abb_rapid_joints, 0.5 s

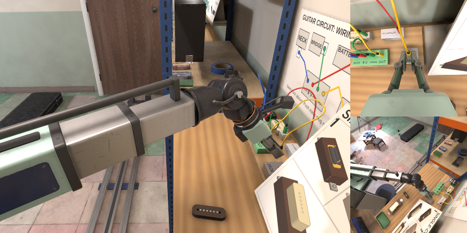R joints 81 93 98 101 -21 -57 38, 112 -792 94, -20 -63 -75, -93 37 -6, 10. Torso joints 642. Base. Camera -258 -369 510, 79 -30 -53, -36 -93 -1
MoveAbsJ [80.6,92.9,98.1,101.1,-20.8,-56.9,37.9], vmax, fine, tool0;
g_MoveTo 10.4;
Set_torso [642.1];
Set_base [0.0,0.0,0.0];

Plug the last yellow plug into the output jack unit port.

MoveAbsJ [80.8,91.7,102.2,105.2,-22.8,-57.1,36.5], vmax, fine, tool0;
g_MoveTo 0.0;
